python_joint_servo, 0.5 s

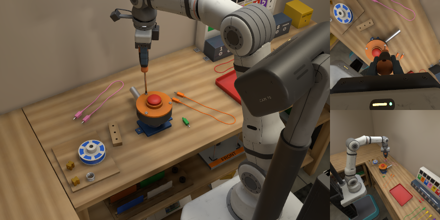R joints -9 16 91 0 73 134, 564 78 1120, 1 0 -100, 82 -58 1, 32. Torso joints 470. Base. Camera -335 593 1920, 59 -39 -71, -53 -84 2
arm.servo_j([-0.156, 0.271, 1.594, -0.005, 1.269, 2.343])
arm.gripper.move(0.032)
torso.move(0.470)
base.move(0.000, 0.000, 0.000)

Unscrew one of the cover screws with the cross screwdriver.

arm.servo_j([-0.157, 0.266, 1.610, -0.001, 1.259, 1.326])
arm.gripper.move(0.022)
